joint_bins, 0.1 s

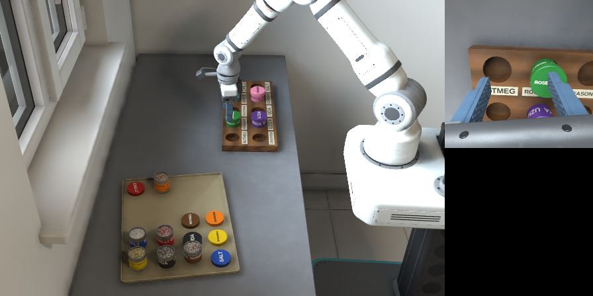R joints 30 43 102 -1 36 -39, 534 -270 108, -1 -1 -100, 18 -98 0, 66. Torso joints 530. Base. Camera 449 1318 1196, 5 -79 -62, -100 -7 0

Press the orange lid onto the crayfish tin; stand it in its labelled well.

119 125 135 127 124 137 153 128 128 128 128
